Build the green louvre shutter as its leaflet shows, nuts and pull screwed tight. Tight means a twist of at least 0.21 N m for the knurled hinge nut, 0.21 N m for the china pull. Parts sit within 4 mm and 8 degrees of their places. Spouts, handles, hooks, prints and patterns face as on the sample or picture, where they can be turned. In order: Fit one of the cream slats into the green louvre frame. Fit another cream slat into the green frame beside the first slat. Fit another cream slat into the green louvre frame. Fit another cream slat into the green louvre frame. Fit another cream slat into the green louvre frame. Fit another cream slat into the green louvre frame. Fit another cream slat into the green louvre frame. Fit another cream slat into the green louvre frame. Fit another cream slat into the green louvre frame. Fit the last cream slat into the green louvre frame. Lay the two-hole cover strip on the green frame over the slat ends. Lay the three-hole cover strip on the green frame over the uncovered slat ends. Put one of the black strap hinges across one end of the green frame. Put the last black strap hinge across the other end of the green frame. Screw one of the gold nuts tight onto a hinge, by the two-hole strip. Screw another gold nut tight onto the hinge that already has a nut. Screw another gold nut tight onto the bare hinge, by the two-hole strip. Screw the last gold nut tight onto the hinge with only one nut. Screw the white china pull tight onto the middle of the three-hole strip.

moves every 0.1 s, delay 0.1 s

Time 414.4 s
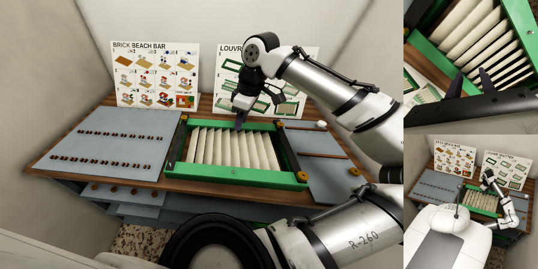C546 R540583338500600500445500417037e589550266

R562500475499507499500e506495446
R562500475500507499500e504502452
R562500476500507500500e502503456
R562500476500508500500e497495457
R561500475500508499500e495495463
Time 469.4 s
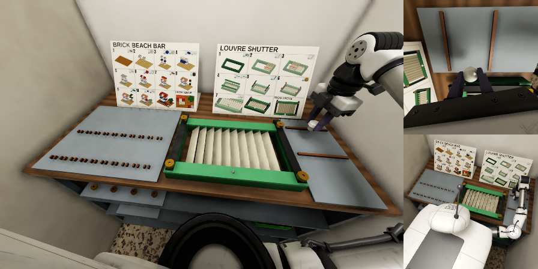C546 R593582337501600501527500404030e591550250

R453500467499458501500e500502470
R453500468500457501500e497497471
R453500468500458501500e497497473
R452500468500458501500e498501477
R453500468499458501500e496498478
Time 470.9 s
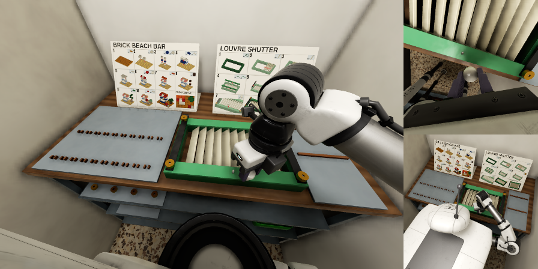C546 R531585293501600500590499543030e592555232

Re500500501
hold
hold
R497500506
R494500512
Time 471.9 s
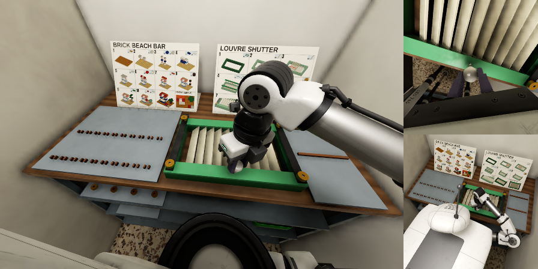C546 R525586300500600500590500543030e591550242

R499506502e501502502
R500507500e501503500
R500506499e501503499
R500506500e501503499
R500505500e501503500
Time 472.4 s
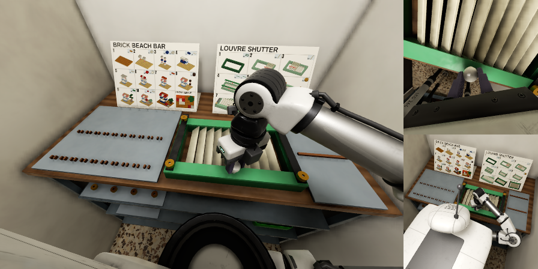C546 R524589301500600500590500544030e591550243

R500503500e500501500
hold
hold
R500501500500515500500e496489492
R500501500500533500500e490477483
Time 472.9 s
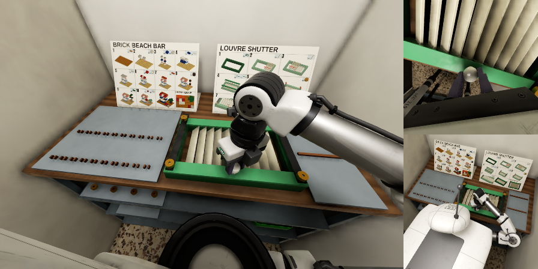C546 R524590301500600500593500538030e591550242

R500501500500548500500e489477483
R500501501500555501500e494489491
R500501501500559501500e497494495
R501501501500560501500e498497497
R501501501500560500500e501501499
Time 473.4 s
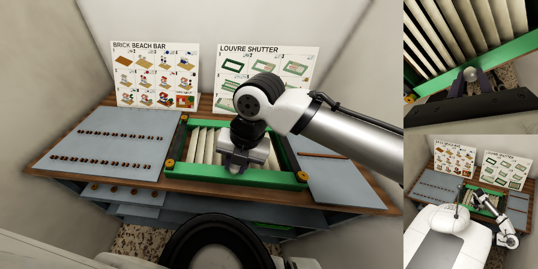C546 R524590301500600500586500448030e588542237

R501501501501560500500e500501499
R501501500501560500500e500500498
R501501500501560500500e500501498
R502501500501560500500e502504500
R502501500500560500500e503505501
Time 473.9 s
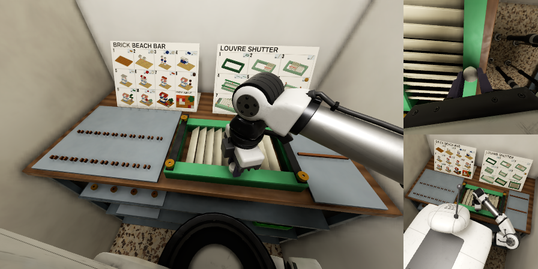C546 R524590301500600500510500400030e588542237

R502501500500560500500e500499498
R502501499500560500500e500500497
R502501499500560500500e501502499
R502501499500560500500e502504502
R502501498500560500500e498498497
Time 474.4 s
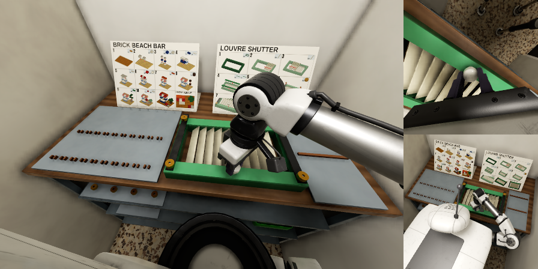C546 R524591302500600501414500450030e588543237

R501501498499560500500e498497498
R501501498499560500500e500500500
R501501498499559500500e502503503
R501501498499559500500e501501500
R500501498499560501500e500500498
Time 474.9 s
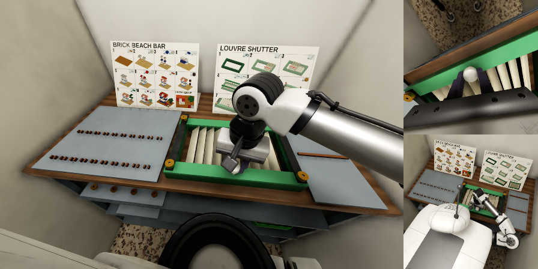C546 R524590302501600500412500548030e588542237

R500501498500560501500e500501499
R500501498500560501500e502504501
R500501498500560501500e502505501
R500501499500559501510e499499497
R499501499500553501508e500501498
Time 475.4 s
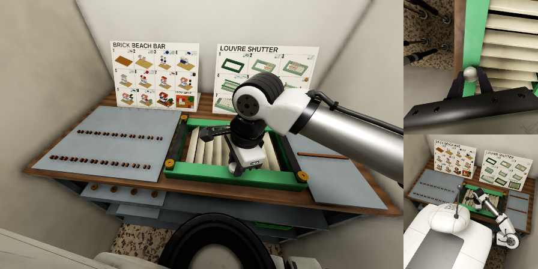C546 R525591301501600499487501599030e588543238

R499501499500544501500e498498496
R500501500500526500500
hold
R500500500501502500500
hold
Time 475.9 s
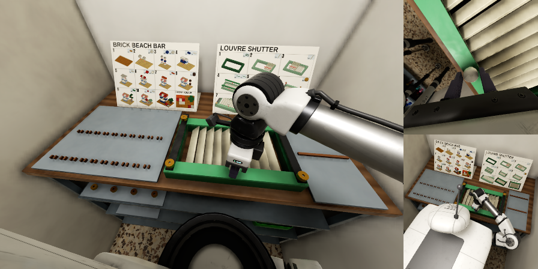C546 R525591301500600499537501593038e587540236

hold
hold
hold
R500500500500483500500
R500500500500465500500
R500500500499451500500
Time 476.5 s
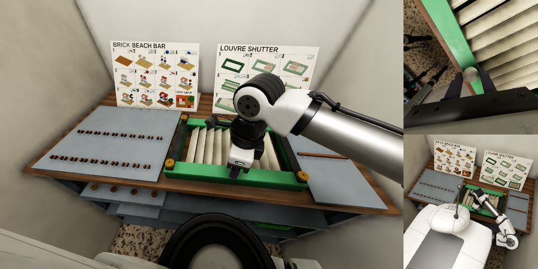C546 R525591301500600500524500597038e588542236

R500500500499444499500e512527523
R500500500500440499500e506516514
R500500500500439500500e501502502
R500500500500439500500e499498498
R500500500500439500500e500500499
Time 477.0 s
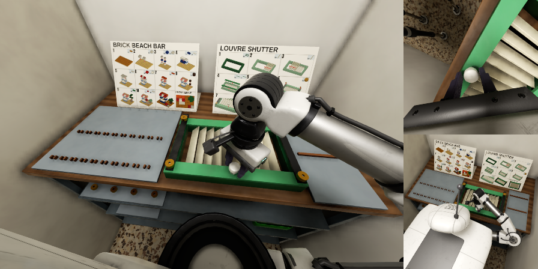C546 R524591301500600500424500565038e592553244

R500500500500439500500e501503502
R500500500500439499500e501503503
R500501500500439499500e500499500
R500500500500439500500e499498498
R500500500500440500500e499498498
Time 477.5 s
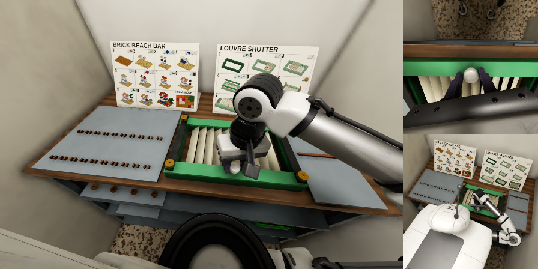C546 R525591301500600500406500466038e592553245

R500500500500440500500e499500500
R500500500500439499500e500500500
R500500500500439499500e500500501
R500500500500439500500e501502501
R500500500500439500500e500499498
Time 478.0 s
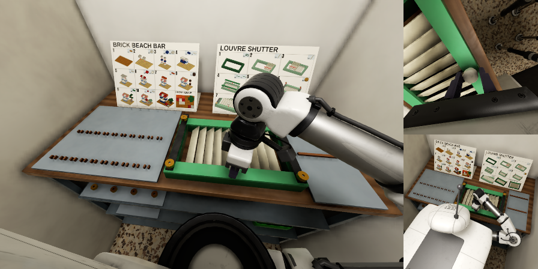C546 R524591301500600500473500404038e592553245

R500500500500439500500e499498498
R500500500500439499500e500500500
R500500500500439500500e501504503
R500500500500439500500e501504503
R500500500500439500500e500499500
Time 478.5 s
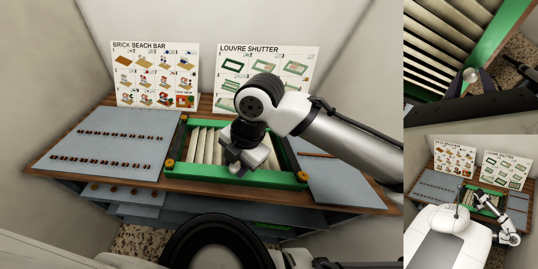C546 R524591301499600500571500430038e592554245

R500500500500439500500e499497498
R500500500500439500500e500498498
R500500500500440500481e504513510
R500500500500446500500
R499501500500455500500e507529523
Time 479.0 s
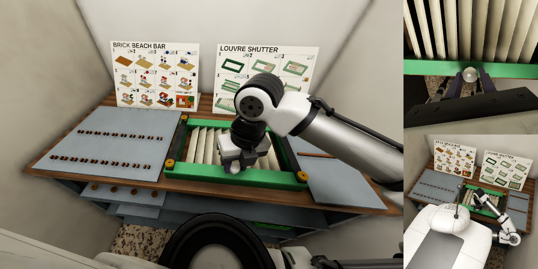C546 R524591301499600499594501535032e594559249

R500500500500473500500
hold
hold
hold
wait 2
R500500500501516500500
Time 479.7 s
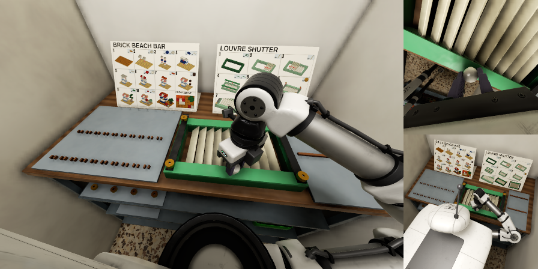C546 R524591301500600499583501556030e595563252

R500500500501533500500e495477481
R500500500500548499500e492464472
R500500500500555499500e487458470
R500500500500559500500e484459470
R501500500500560500500e486468477
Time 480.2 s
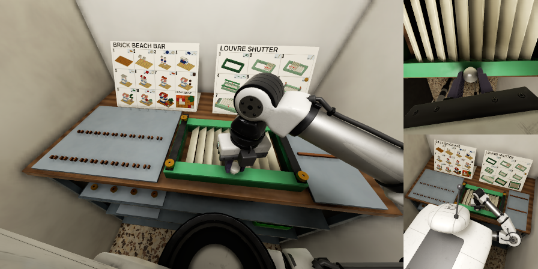C546 R524591301500600500600500491030e590547240

R501500500500560500500e492485490
R501500500500560500500e499499499
R501500500500560500500e499498499
R501500500500560500500e498497498
R501500500500560500500e499499500
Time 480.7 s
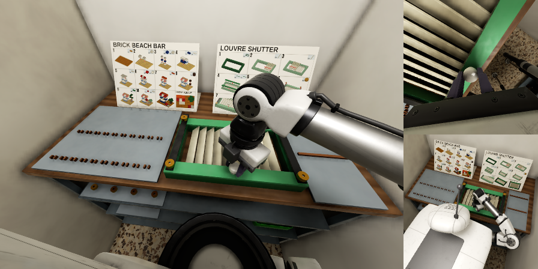C546 R524591301500600500542500409030e588543237

R501500500500560500500e502504502
R501500499500559500500e501501500
R501500499500559500500e499499498
R501501499500560500500e500500499
R501501499500560500500e501503501
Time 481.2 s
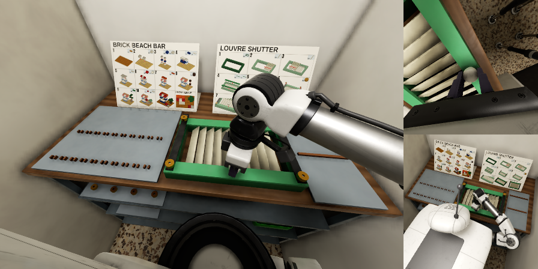C546 R524591301500600500452500412030e588542237

R501501499499560500500e502502502
R501501499499560500500e501500500
R501501499500560500500e500500499
R501501498500560501500e501504499
R501501498500559501500e502506501
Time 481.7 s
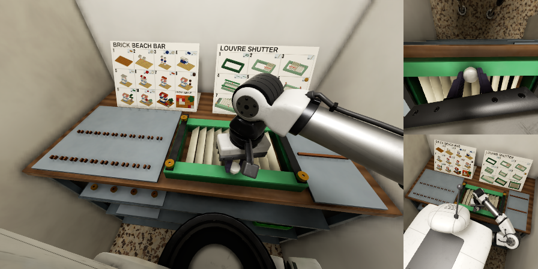C546 R524591301500600500400500509030e588542237

R500501498500559501500e500501499
R500501499500560501500e499499498
R500501499500560501500e500501499
R500501499500560501500e503505501
R500501499500558501510e502503499
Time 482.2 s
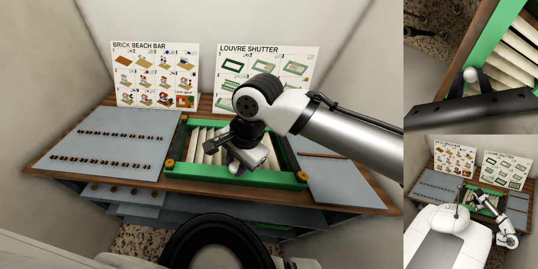C546 R524591301501600500457500590030e588542237

R500501499500553501508e499498496
R500501499501544501500e498499495
R500501499501527500500
R500500500
hold
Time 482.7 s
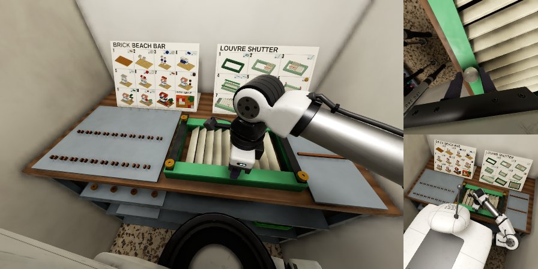C546 R525591301500600500526500596038e587542236

hold
hold
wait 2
R500500500499484500500
R500500500499467500500
R500500500500452500500
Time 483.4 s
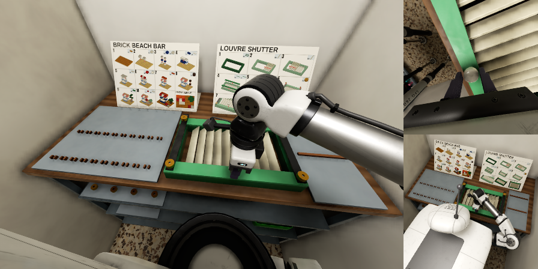C546 R525591301500600500507500600038e589545239

R500500500500445500500e512530521
R500500500500441500500e505515512
R500500500500440500500e501506506
R500500500500440499500e501501502
R500501500500440499500e500499501
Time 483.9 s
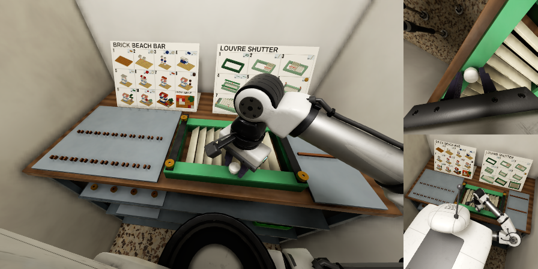C546 R524591301500600500419500559038e592554245

R500500500500440499500e500499500
R500500500499440500500e500500501
R500500500499440500500e500499500
R500500500500441500500e499498498
R500500500500441500500e500500499
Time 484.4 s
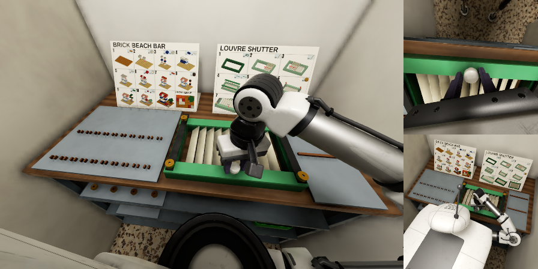C546 R524591301500600500405500470038e592554245

R500500500500440500500e500500500
R500500500500440499500e500498499
R500500500501440499500e500501501
R500500500500440500500e501502500
R500500500500440500500e500500499
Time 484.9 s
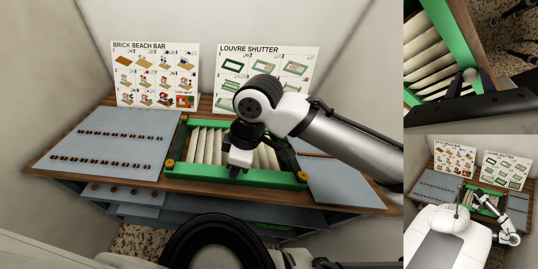C546 R524591301500600500488500401038e592554245

R500500500500440500500e500500499
R500500500500440499500e500500501
R500500500500440500500e500501500
R500500500500440500500e499498498
R500500500500440500500e500501500
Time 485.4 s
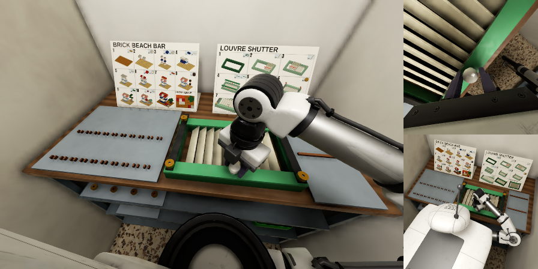C546 R524591301500600500573500432038e593554245

R500500500500441499500e500499500
R500500500500441500500e499498499
R500500500500441500481e502505503
R500500500500447500500e505518513
R500500500500456500500
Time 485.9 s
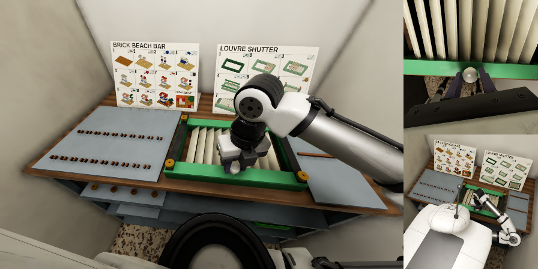C546 R524591301500600500593500535038e593557247

R500500500500474500500
R500500500500489500500
hold
hold
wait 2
R500500500500517500500e497485489
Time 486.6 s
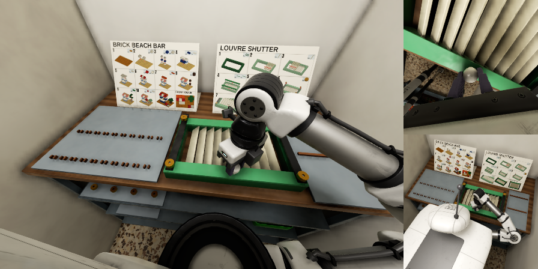C546 R524591301500600500582500557030e594562251

R500500500500534500500
R500500500500549499500e491464473
R500500500500555500500e486460470
R500500500500559500500
R501500500500560500500e488474481
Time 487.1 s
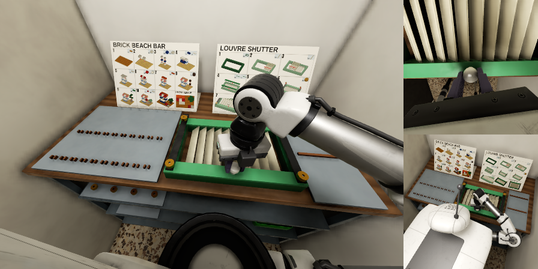C546 R524591301500600500600500501030e591550241

R501500500500560500500e494488492
R501500500500560500500e498497499
R501500500500560500500e501502502
R501500500500560500500e502503502
R501500500500560500500e500500499
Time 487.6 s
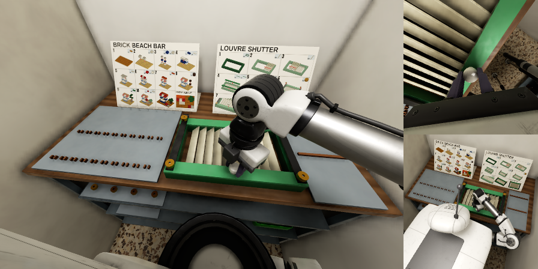C546 R524591301500600500551500414030e588543237

R501500500500560500500e500500499
R501500499500560500500e501502500
R501500499500560500500e502503501
R501500499500560500500e500499497
R501500499500560500500e499498497
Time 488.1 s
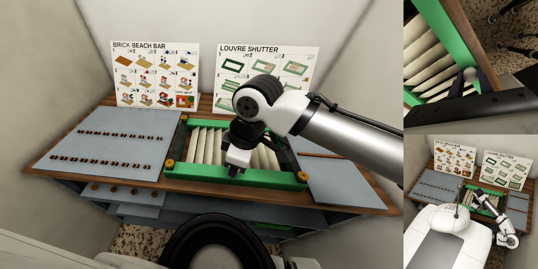C546 R524591301500600500451500413030e588543237

R501500499500560500500e500501499
R501500499500560500500e502504501
R501500499500560500500e500500500
R501499498500560501500e499499497
R501499498500560501500e499500498
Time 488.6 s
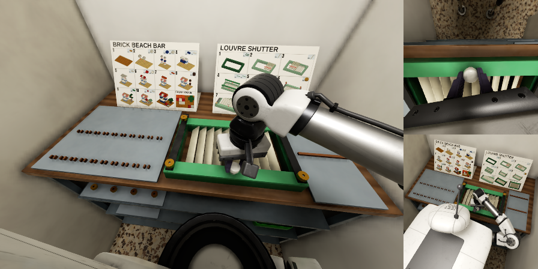C546 R524591301500600500400500509030e588542237

R500499498500560501500e501503500
R500499499500560501500e502504502
R500499499500560501500e501502499
R500499499500561501500e501502499
R500499499501559501510e498498495
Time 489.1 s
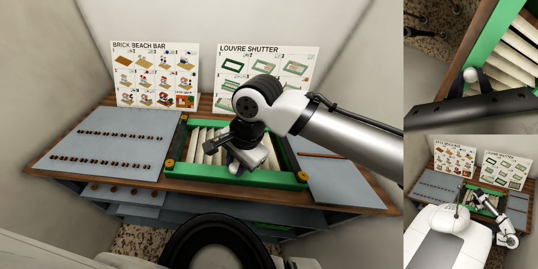C546 R524591301501600500449501586030e588542237

R500499499501553501508e498498496
R500499499501544501500e498498495
R500499500500527501500e500501499
hold
hold
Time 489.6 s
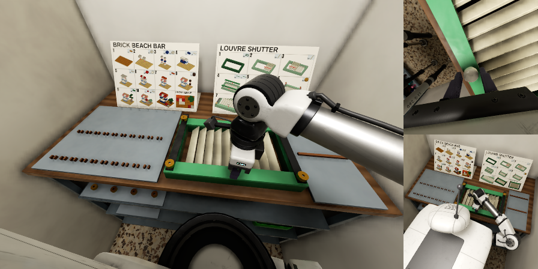C546 R525591301500600500529500596038e587541236

hold
hold
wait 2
R500500500501484499500
R500500500501467499500
R500501500500452500500
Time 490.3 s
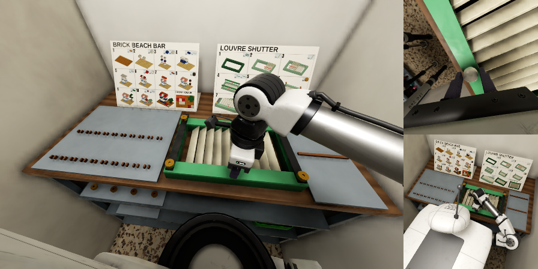C546 R525591301500600500523500597038e588543237

R500500500499445500500e512529522
R500500500500441499500e505513511
R500500500500440499500e502505505
R500500499500440500500e501503501
R500500500500440500500e500501500
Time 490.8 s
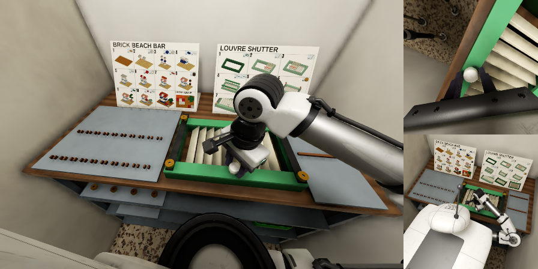C546 R525591301500600500427500568038e593554245

R500500500500440500500e500500500
R500500500500440499500e500500502
R500500500500440499500e500499500
R500500500500440499500e499496498
R500500499500440500500e499500500
